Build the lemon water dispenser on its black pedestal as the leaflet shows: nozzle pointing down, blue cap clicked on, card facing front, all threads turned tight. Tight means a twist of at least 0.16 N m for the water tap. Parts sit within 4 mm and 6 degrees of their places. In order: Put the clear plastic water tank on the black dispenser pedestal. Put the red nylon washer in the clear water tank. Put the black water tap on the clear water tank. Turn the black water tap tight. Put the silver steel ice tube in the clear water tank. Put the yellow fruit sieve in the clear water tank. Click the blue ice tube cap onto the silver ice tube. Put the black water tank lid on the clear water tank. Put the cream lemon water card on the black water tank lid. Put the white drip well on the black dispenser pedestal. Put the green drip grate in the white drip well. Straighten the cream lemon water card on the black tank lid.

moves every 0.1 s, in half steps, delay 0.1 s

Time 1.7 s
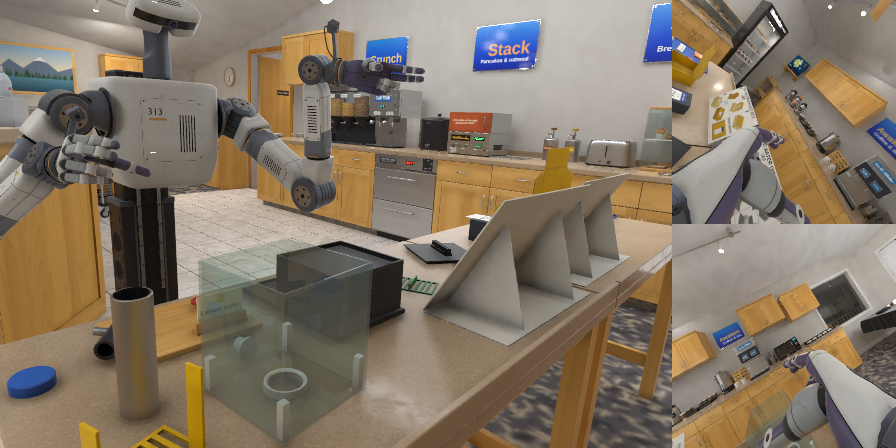C514 R416521434598516490497461408096t515488623i523606624m506606625r490540574l479538576e306571485 L535474513550509414414495449096t515512623i523394624m506394625r490460566l479461560e488550557

Rl500500486
Rt500501500i500499500m500499500r500500495l500501494 Lt500499500i500501500m500501500
R503500497498498504500t500512501i500485501m500488500 L496502493503502497500t500488501i500515501m500512500
R508498494495496509500 L492506481511506494500
R513496487490496516500t500514501i501487500m500488500 L487510466517512489500t500486501i501513500m500512500
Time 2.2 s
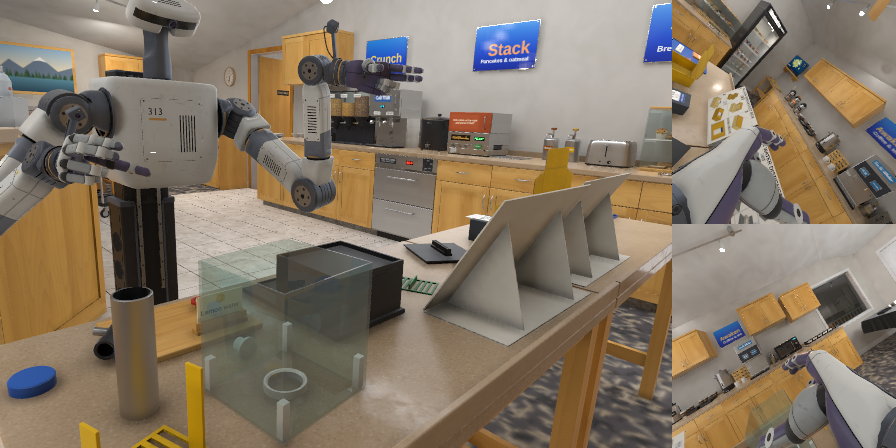C514 R417521434598518492500459409082t515497624i523593625m506597625r490540566l479539560e305568482 L534474511549510414413498450082t515503624i523407625m506404625r490460566l479461560e488551558

R517494483487494519500t500512500i501489500m500488500 L483512457523516486500t500489500i501511500m500512500
R520494481485492523500t500513500i500488500m500488500 L479514450527518483500t500488500i500512500m500512500
R522494479483492527500t500512500i500488500m500488500 L478514445529520481500t500488500i500512500m500512500
R523492478482492528500t500511500i500490500m500488500 L477514444529520481500t500488500i500510500m500512500e514494517
R523494478482492528500t500509500i500495500m500490500 L477514444529520481500t500490500i500505500m500510500
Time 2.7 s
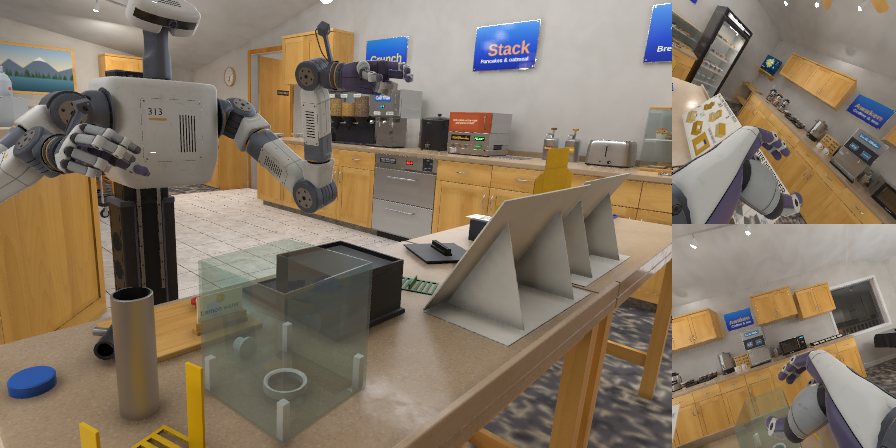C514 R422520429593537494515449415046t515516625i524575625m506578625r490540566l479539560e301553466 L529478498538525411408521466046t515484625i524425625m506422625r490460566l479461560e489551561

R525494480482490528500t500502500i500497500m500495500 L477514444529520481500t500498500i500503500m500505500
R523494478482490528500t500503500m500497500 L475514442530522480500t500497500i500502500m500503500
R525494477482490528500i500498500 L475514442530522480500i500503500
R523494478480490527500t501509498i499494499m500495498r500501498l500500498 L477516444529522481500t501490498i499506499m500505498r500499498l500500498
R523494478481488527500t500503499i500498499m500498499r500500499l500500499 L478516443529520481500t500499500i500499500m501500500r500499500l501500500
